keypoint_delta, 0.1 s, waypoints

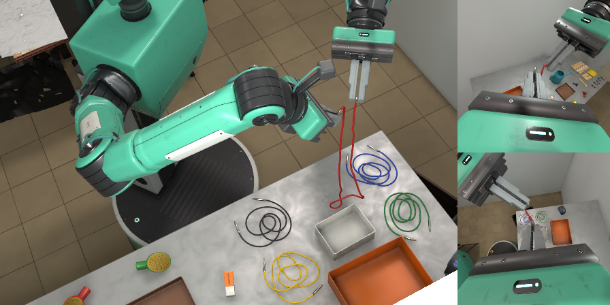R 78 919 642, 57 77 30, 47 0 -88, 5. L 129 917 687, -19 35 -92, -98 -1 20, 5. Camera 1443, -10 84 53, 99 12 0

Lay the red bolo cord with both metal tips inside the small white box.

R504500479502500494498500502 L500500474505500499495500501
